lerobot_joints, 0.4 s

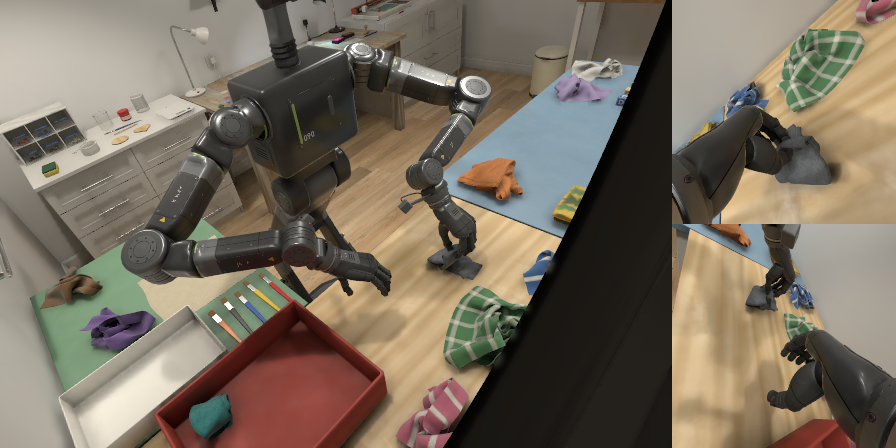R joints 36 65 -53 122 69 -49 -6, 375 -191 918, 3 4 -100, 58 82 5, 59, tips 15 10 124, 21 84 125, 4 84 125, -13 85 122, -27 87 110. L joints 68 32 -97 110 29 -77 90, 438 74 862, -3 0 -100, -100 -1 3, 4, tips 16 -41 122, 21 -59 125, 4 -60 125, -13 -57 122, -28 -59 109. Torso joints 358. Base. Camera 843 -561 1619, -63 44 -64, 68 72 -17
{"right_j1.pos": 36.3, "right_j2.pos": 64.7, "right_j3.pos": -53.2, "right_j4.pos": 121.9, "right_j5.pos": 69.0, "right_j6.pos": -49.1, "right_j7.pos": -6.1, "right_grip.pos": 62, "right_thumb_x.pos": 15.0, "right_thumb_y.pos": 9.8, "right_thumb_z.pos": 124.2, "right_index_x.pos": 20.9, "right_index_y.pos": 84.0, "right_index_z.pos": 125.1, "right_middle_x.pos": 3.8, "right_middle_y.pos": 84.2, "right_middle_z.pos": 125.1, "right_ring_x.pos": -12.9, "right_ring_y.pos": 85.1, "right_ring_z.pos": 121.7, "right_little_x.pos": -27.3, "right_little_y.pos": 87.0, "right_little_z.pos": 109.5, "left_j1.pos": 67.7, "left_j2.pos": 31.7, "left_j3.pos": -97.1, "left_j4.pos": 109.8, "left_j5.pos": 28.9, "left_j6.pos": -76.9, "left_j7.pos": 90.0, "left_grip.pos": 4, "left_thumb_x.pos": 16.0, "left_thumb_y.pos": -40.6, "left_thumb_z.pos": 122.2, "left_index_x.pos": 21.2, "left_index_y.pos": -59.3, "left_index_z.pos": 124.6, "left_middle_x.pos": 4.1, "left_middle_y.pos": -60.2, "left_middle_z.pos": 124.6, "left_ring_x.pos": -12.8, "left_ring_y.pos": -57.0, "left_ring_z.pos": 121.9, "left_little_x.pos": -27.9, "left_little_y.pos": -58.9, "left_little_z.pos": 109.3, "t1.pos": 357.6, "forward.pos": 0.0, "left.pos": 0.0, "turn_left.pos": 0.0}

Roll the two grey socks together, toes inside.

{"right_j1.pos": 36.4, "right_j2.pos": 64.8, "right_j3.pos": -53.2, "right_j4.pos": 122.0, "right_j5.pos": 69.0, "right_j6.pos": -49.2, "right_j7.pos": -6.1, "right_grip.pos": 62, "right_thumb_x.pos": 15.1, "right_thumb_y.pos": 9.5, "right_thumb_z.pos": 124.2, "right_index_x.pos": 20.9, "right_index_y.pos": 84.2, "right_index_z.pos": 125.1, "right_middle_x.pos": 3.8, "right_middle_y.pos": 84.4, "right_middle_z.pos": 125.1, "right_ring_x.pos": -12.9, "right_ring_y.pos": 85.2, "right_ring_z.pos": 121.7, "right_little_x.pos": -27.2, "right_little_y.pos": 86.9, "right_little_z.pos": 109.5, "left_j1.pos": 70.4, "left_j2.pos": 34.5, "left_j3.pos": -97.7, "left_j4.pos": 118.9, "left_j5.pos": 29.0, "left_j6.pos": -79.2, "left_j7.pos": 89.2, "left_grip.pos": 0, "left_thumb_x.pos": 16.7, "left_thumb_y.pos": -47.5, "left_thumb_z.pos": 119.8, "left_index_x.pos": 21.0, "left_index_y.pos": -53.8, "left_index_z.pos": 122.8, "left_middle_x.pos": 4.1, "left_middle_y.pos": -58.2, "left_middle_z.pos": 123.5, "left_ring_x.pos": -12.8, "left_ring_y.pos": -56.4, "left_ring_z.pos": 121.9, "left_little_x.pos": -27.9, "left_little_y.pos": -58.3, "left_little_z.pos": 109.3, "t1.pos": 356.6, "forward.pos": -0.1, "left.pos": 0.0, "turn_left.pos": 0.0}
